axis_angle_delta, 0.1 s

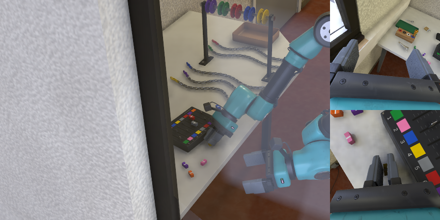R 830 0 25, 48 57 -67, 76 -65 -1, 11. L 589 407 286, 94 22 -26, 23 -97 0, 94. Camera 343 1429 1261, 34 -74 -58, -93 -36 -8

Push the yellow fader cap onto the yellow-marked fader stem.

right position: 0.0 0.0 0.7; rotation: 0.41 -0.91 0.01 0.4; gripper: 0.0
